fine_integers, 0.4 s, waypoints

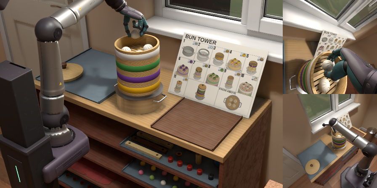R 531 -66 330, -6 -7 -100, 70 -71 0, 36, tips 15 20 125, 24 71 125, 7 71 125, -10 42 59, -22 40 54. Base. Camera -808 -1115 1045, 68 52 -52, 59 -81 -5
53101,-6573,33033,28676,11789,-1317,3558,1496,2011,12467,2407,7085,12497,664,7054,12489,-1009,4172,5905,-2176,4028,5397,0,0,0

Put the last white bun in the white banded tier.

53161,-6132,32944,28698,11948,-1293,2071,1569,2578,12413,2381,6841,12435,659,6874,12439,-1025,4201,5949,-2140,4028,5399,-5,-12,0
